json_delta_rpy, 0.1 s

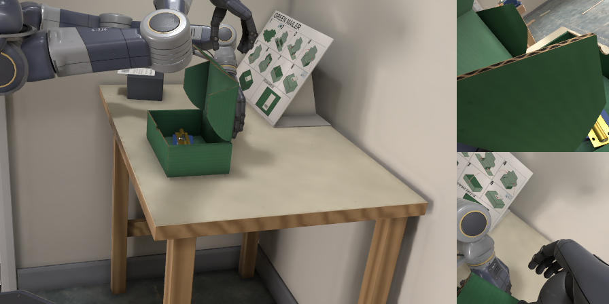R 597 -24 1074, -4 1 -100, 100 -4 -4, 48, tips 15 15 125, 21 78 125, 4 79 125, -13 79 122, -28 84 109. L 596 4 854, -14 -3 -99, 3 100 -4, 96, tips 15 11 124, 21 -104 125, 4 -105 125, -13 -105 122, -28 -103 103. Base. Camera 86 -1296 1389, 36 84 -40, 93 -35 9

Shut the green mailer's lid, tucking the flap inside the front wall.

{"right": {"position": {"x": -8.0, "y": -1.7, "z": 2.1}, "rotation": {"roll": -0.1, "pitch": -1.2, "yaw": 0.0}, "grip": 0.32, "thumb": {"thumb_x": 0.0, "thumb_y": 5.5, "thumb_z": 0.0}, "index": {"index_x": 0.0, "index_y": -5.2, "index_z": 0.0}, "middle": {"middle_x": 0.0, "middle_y": -5.2, "middle_z": 0.0}, "ring": {"ring_x": 0.0, "ring_y": -5.2, "ring_z": 0.0}, "little": {"little_x": -0.3, "little_y": -6.4, "little_z": 0.0}}}
